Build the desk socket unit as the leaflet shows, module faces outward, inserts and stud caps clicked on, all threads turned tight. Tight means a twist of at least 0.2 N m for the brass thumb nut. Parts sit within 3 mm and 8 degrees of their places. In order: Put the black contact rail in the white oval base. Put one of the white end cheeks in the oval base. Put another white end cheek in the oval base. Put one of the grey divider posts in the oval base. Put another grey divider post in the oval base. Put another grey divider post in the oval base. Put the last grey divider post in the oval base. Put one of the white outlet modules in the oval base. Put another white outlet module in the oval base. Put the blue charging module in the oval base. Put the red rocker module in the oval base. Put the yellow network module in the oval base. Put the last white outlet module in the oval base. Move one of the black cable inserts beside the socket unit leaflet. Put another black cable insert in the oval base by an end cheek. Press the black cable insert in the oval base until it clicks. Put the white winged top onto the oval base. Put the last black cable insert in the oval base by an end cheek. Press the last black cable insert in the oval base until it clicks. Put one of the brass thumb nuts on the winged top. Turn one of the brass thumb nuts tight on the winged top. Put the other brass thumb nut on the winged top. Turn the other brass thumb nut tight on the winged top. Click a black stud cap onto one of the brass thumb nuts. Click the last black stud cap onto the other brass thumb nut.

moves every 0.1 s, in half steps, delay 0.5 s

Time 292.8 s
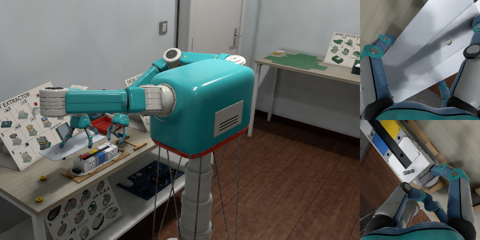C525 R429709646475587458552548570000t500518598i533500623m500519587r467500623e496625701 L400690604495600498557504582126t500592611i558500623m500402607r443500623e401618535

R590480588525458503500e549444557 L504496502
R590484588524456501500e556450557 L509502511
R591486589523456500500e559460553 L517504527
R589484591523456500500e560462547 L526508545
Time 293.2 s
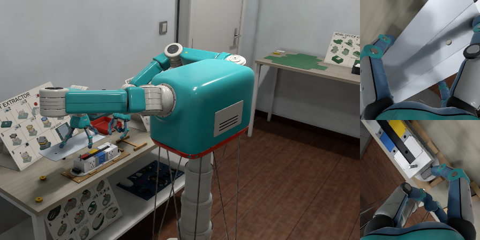C525 R433702649476589460548546575000t500518598i533500623m500519587r467500623e498618705 L400690604495600498557504582126t500592611i558500623m500402607r443500623e401618535

R590484588522456498500e566464546 L531512558
R590484588522456498500e568466540 L536514565
R591486589521456496500e570468537 L539516567
R588484589521454496500e572470533 L538520561
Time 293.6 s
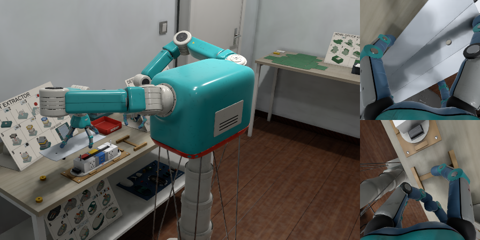C525 R451698668484594471521532592000t500518598i533500623m500519587r467500623e509606718 L401691605495600498557504582126t500592611i558500623m500402607r443500623e401618536

R588486584520456495500e575474529 L533524550
R576488573517462494500e565480521 L524526535
R559488557514470496500e551484513 L516524523
R534492533510484496500 L509516511
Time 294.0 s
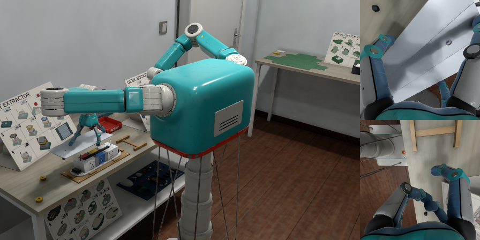C525 R471695688492598483489516598000t500518598i533500623m500519587r467500623e523597728 L407694617495600498557504582126t500592611i558500623m500402607r443500623e398623549

R512496509503494498500
R502498499
hold
hold
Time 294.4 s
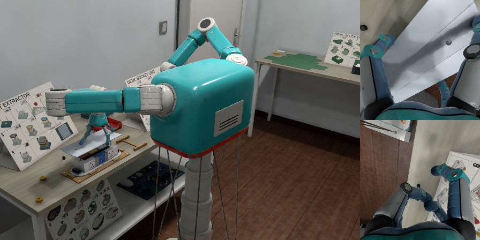C525 R490693707498600496458503591000t500518598i533500623m500519587r467500623e539592734 L414699628495600498557504582126t500592611i558500623m500402607r443500623e397629562

L510498494
L517500489
L513502490
L504504495
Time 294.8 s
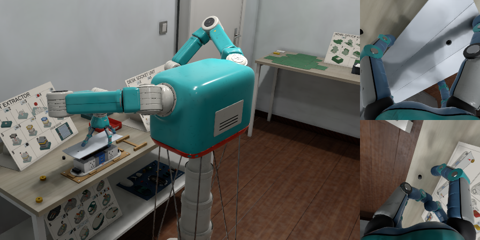C525 R494692711500600500451500587000t500518598i533500623m500519587r467500623e543590735 L415702630495600498557504582126t500592611i558500623m500402607r443500623e397631563

L502508499
L503510501
L502510499
L500508500
